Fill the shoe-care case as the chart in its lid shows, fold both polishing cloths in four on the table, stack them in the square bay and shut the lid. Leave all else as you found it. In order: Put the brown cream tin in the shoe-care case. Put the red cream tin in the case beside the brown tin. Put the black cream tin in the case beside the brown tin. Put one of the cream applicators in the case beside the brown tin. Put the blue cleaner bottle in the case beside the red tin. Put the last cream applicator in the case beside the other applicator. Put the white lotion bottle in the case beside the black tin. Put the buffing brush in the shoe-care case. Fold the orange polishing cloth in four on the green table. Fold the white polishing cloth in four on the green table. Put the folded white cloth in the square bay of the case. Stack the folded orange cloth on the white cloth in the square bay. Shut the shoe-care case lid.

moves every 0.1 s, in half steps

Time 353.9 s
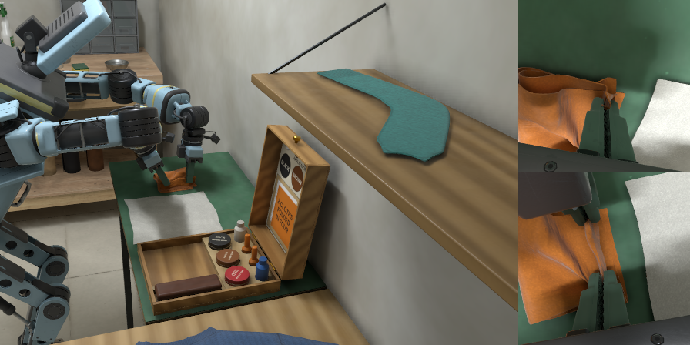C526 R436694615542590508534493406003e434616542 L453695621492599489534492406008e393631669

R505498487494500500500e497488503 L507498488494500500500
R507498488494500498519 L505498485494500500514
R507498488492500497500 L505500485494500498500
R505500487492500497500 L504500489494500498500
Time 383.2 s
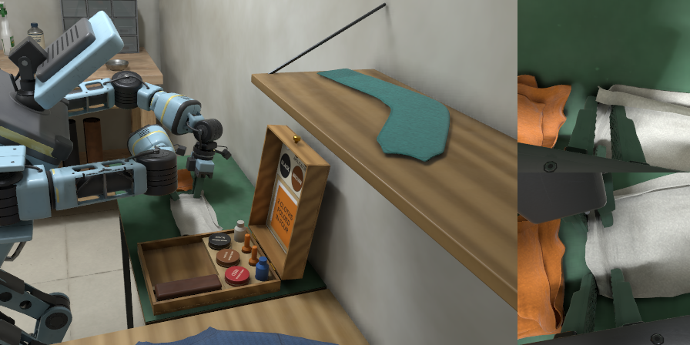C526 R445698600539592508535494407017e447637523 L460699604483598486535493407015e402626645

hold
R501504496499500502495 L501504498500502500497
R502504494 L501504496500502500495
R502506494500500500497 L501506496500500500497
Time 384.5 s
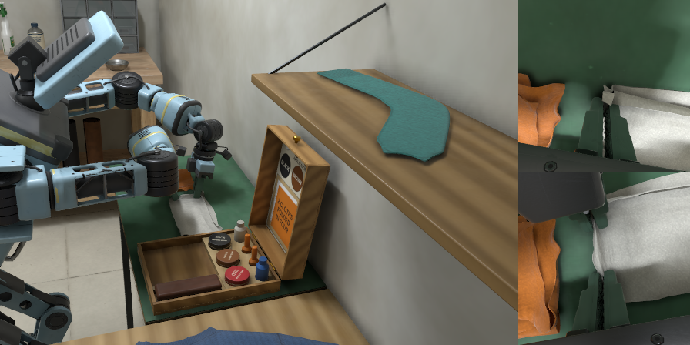C526 R446698599539592509535494407003e448637521 L461699603483598486535493406004e402626644

hold
hold
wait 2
R502500494 L502500494
R503492492 L503492492
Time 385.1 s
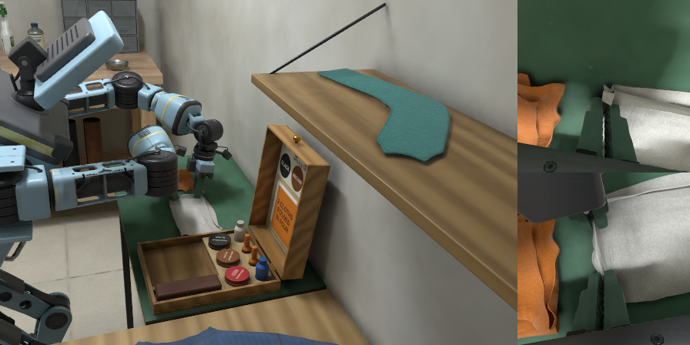C526 R446698599539592508535493407004e448636521 L461699602483598486535493406004e402626643

R504482489 L503482491
R504472489 L502472490
R505468487502500501500 L503468486502500501500
R505468485 L505468485
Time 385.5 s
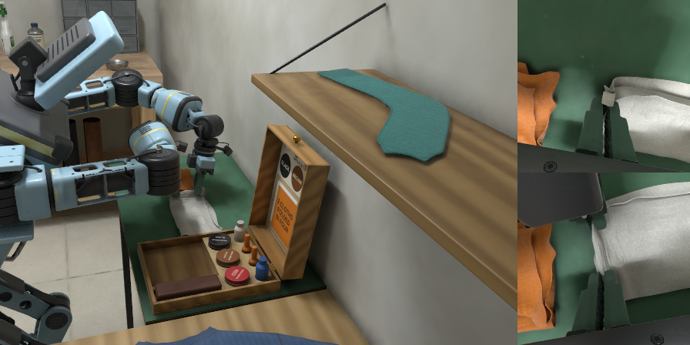C526 R447693596538592508535493407003e450634518 L461694601484598486534493406004e403624642

R507470481502502501500 L507472481502500501500
R506472477e511476476 L507472481
R507474475503500499500e511478474 L508472477503500499500
R510478474 L509476476504500499500
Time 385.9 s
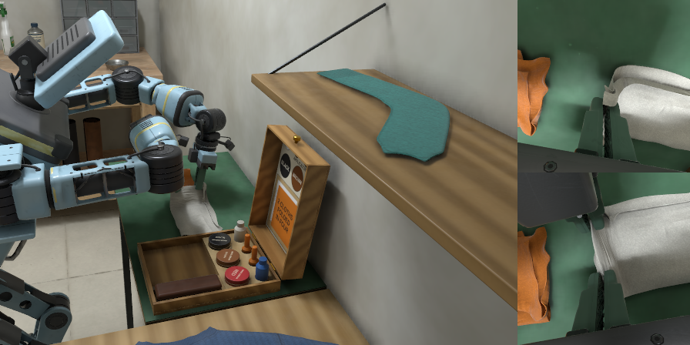C526 R449686591539592510535495406003e452629513 L463687596484598488535494406004e405620639

R508482471502500501500 L510480472
R509482469504500501500 L511480470503500499500
R511486470 L511484470504500499500
R512488468502500501500 L512488468504500499500
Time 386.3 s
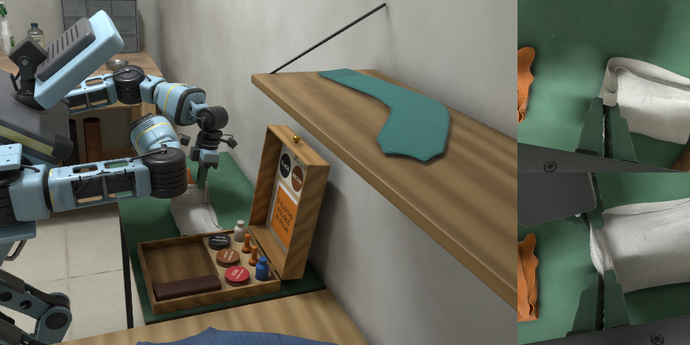C526 R451682585538592512535497406004e455628505 L465683589484598491534497406004e407618633

R510490465502500501500 L512492466503498499500
R510494465502500501500 L512494466503500499500
R510498465502500501500 L512496466503500499500
R511500464e508494460 L512498466503500499500
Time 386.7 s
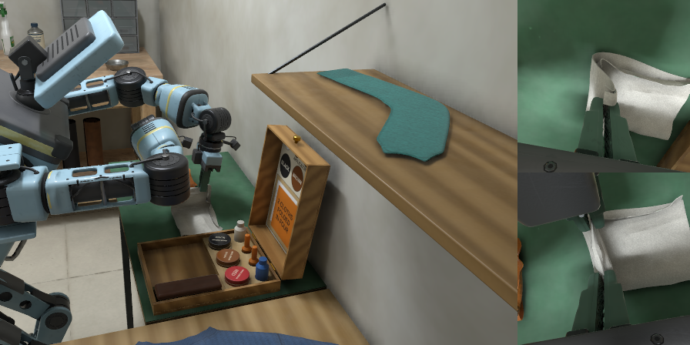C526 R453681577538591513535499406004e457628497 L468681582484599493535499406004e410618625

R511502464 L512502466503500499500
R510506465500502500500 L512506466501500496500
R510510465 L512510466501500496500
R510510465501500498500 L512510466
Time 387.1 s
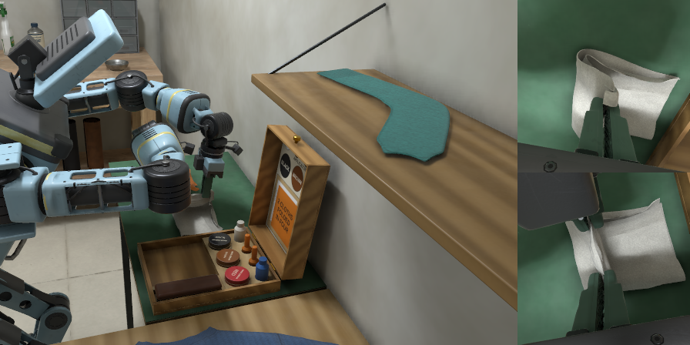C526 R456682569538591513534499406003e459628489 L470682574486599494535499406004e413619618

R510514465 L512512468
R510516465 L512514468501500498500
R510516467 L513516471501500496500
R508516473 L511516474
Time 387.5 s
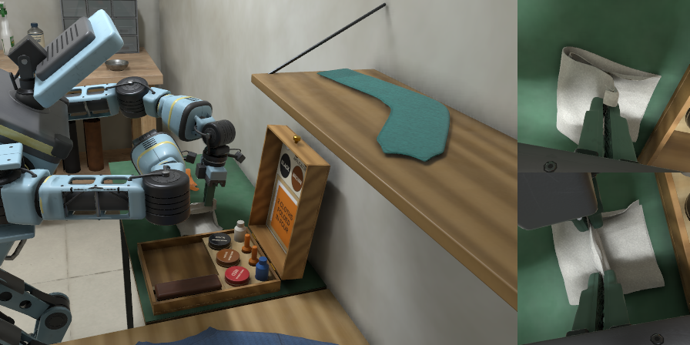C526 R458684563539591514534499406003e459630481 L472685568487599495535500406004e415621611

R505512481 L509512482
R503508486500500500500 L506508489
L502504494
hold
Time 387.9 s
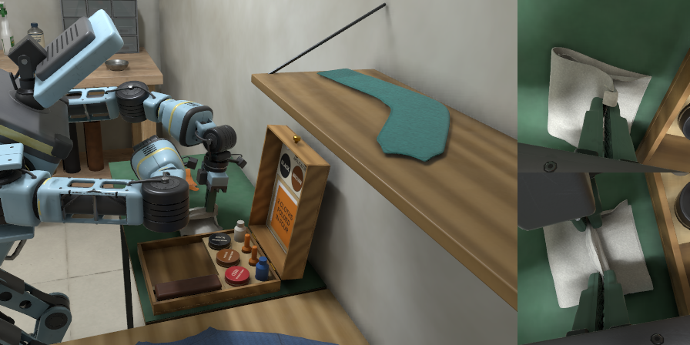C526 R459687559539591514535500406003e459631477 L474687564487599495535500406004e415623607

R500500500
hold
L502500501
R499504496 L503504499
R500510494498500499500e501498496 L504510495
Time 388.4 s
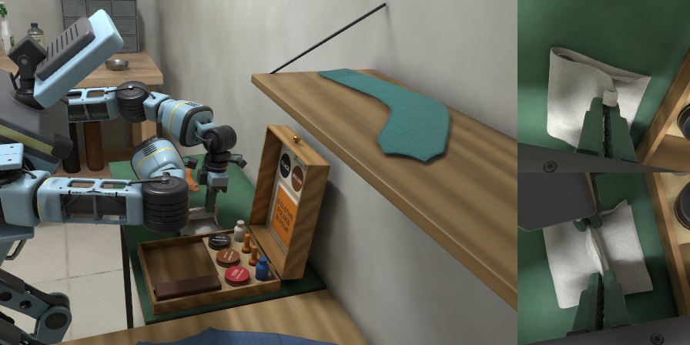C526 R459687559539591514535500406003e459631477 L474688564488599495535499406004e416623607

R502516490e501498498 L505514493499500497500
R502518488498500499500e500504494 L505516491
R502518488496500499500 L506516489497500497500
R500520487 L507520488
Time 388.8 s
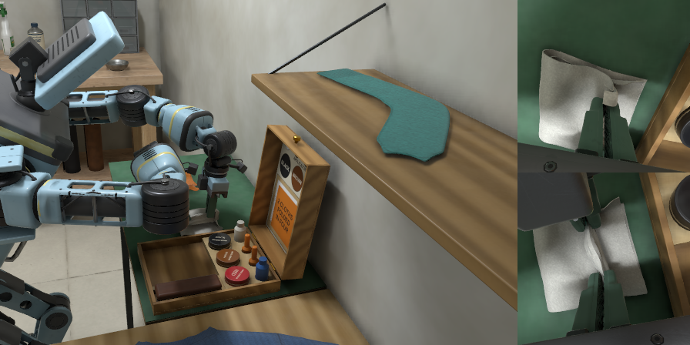C526 R460691556541591512534497406003e459632476 L475691562489599493535498406004e416626606

R502522488496500501500 L508520490499500497500
R502520488 L507518492499500496500
R500516489 L505516493
R498512493498498499500 L504512495499498497500
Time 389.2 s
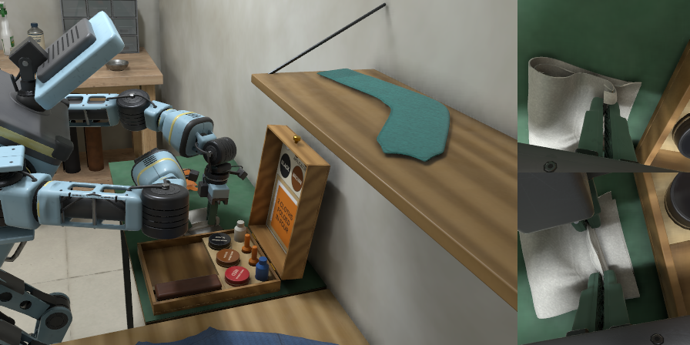C526 R461695554541591511534496406004e459634474 L475695559490599492535496406004e416628604

hold
R499504497
hold
hold
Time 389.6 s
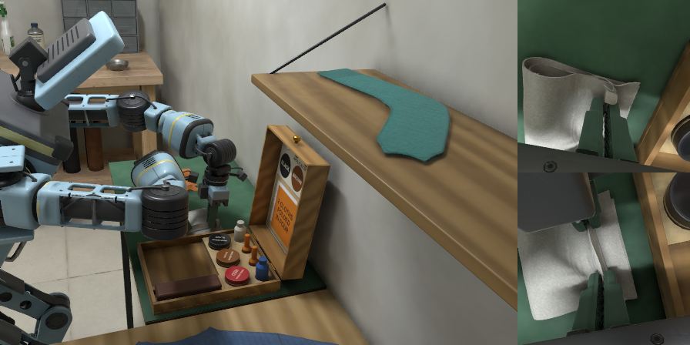C526 R461695553542590511535495406003e459634474 L476696559491599492535495407004e416629604

R498500495496500501510 L505498498496500499510
R500500489494500500518 L507498492494502498518
R502500490494500500500 L504498489494502498500
R504500489494502498513 L502500488494500498512
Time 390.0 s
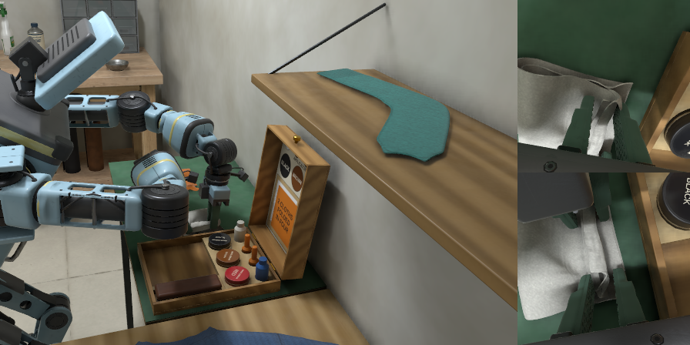C526 R461695551542591507535491407028e459634474 L477696557492599488534491407029e416629604

R504498489494502498500 L503500491494500498500
R502498490494500498500 L505500491494500498500
L505498493496500499500
R501500498
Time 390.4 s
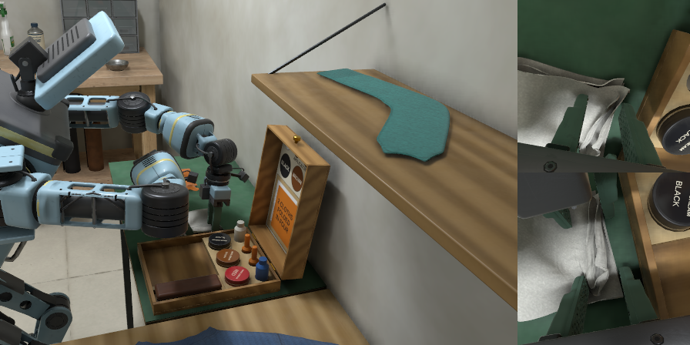C526 R462695550543590504534488407034e459633474 L478696556493599485534488407034e416630604

hold
hold
R501494503 L496484505
R501486504499500502500 L491468512
R499476508 L486456527
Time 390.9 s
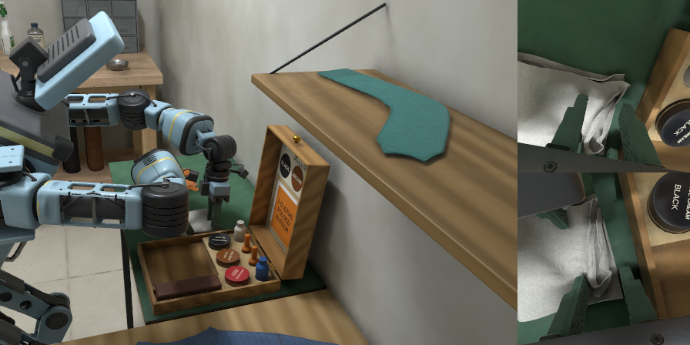C526 R462694550543590504534488407034e459633474 L477692557493599485534488407034e416627607

R498472510499500502500 L479452541e487458555
R497468514501500504500 L471456564500500500500e478454577
R498470518501500504503 L462470582501500498503
R498474523498500506500 L458480593
